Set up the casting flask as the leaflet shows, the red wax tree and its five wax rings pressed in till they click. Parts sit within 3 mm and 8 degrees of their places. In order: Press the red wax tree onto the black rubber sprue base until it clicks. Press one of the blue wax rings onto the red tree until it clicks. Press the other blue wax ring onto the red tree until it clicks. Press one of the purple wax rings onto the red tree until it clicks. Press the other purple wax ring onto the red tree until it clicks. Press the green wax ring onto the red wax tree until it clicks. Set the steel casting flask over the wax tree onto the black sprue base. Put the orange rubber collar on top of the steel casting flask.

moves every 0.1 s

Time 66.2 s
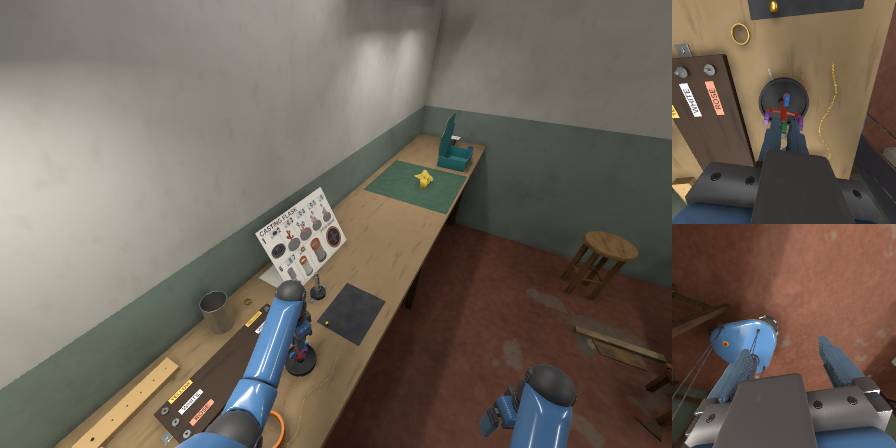C536 R605702313500600500600500499094e562662249 L473704369500600500568500426013e458648291

hold
L500498500
L500490500
L500481500500501500500
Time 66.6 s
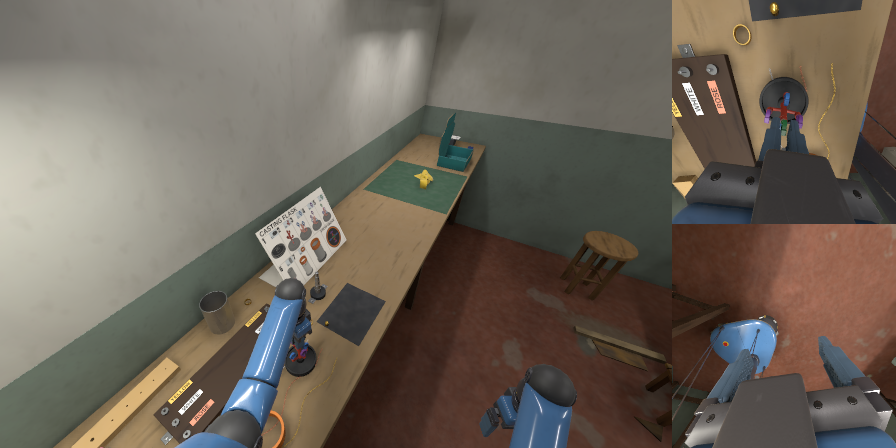C536 R605702313500600500600500499094e562662248 L473702369500600500568500426013e458648290

L499475500500504501500
L497473501498508502540
L494470506497512503540
L490469510497516504540
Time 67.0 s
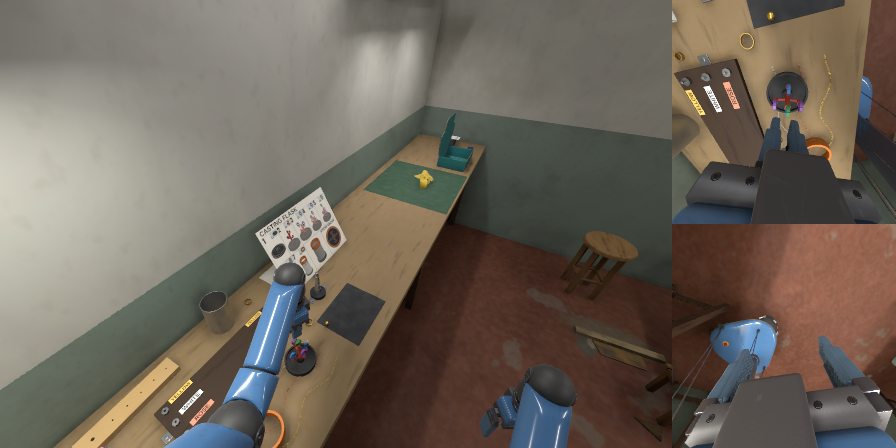C536 R605702313500600500600500499094e562662248 L471689371496600497556500417013e459645294

L486474514497517505540
L481479517497517506540
L477482519497518506540
L474485519498518505540
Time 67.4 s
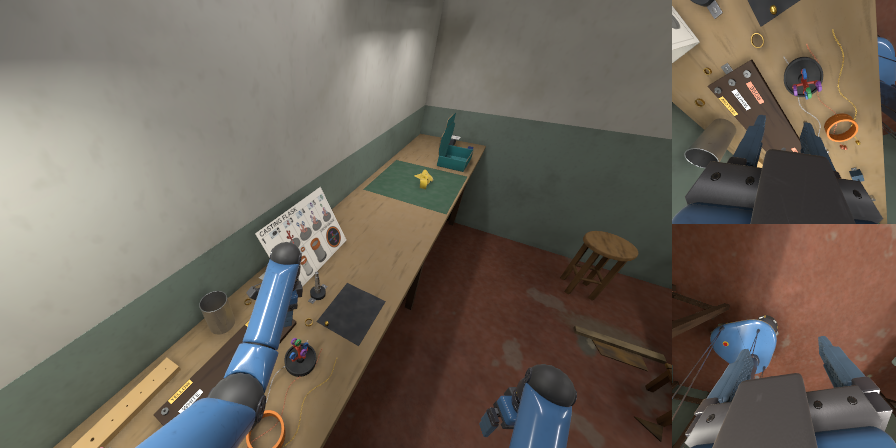C536 R604702313500600500600500499094e562662248 L462680378487599495532499405058e459639303

L471487517499518505540
L469487516499517506529
L467487514500517506500
L466487512500518506500
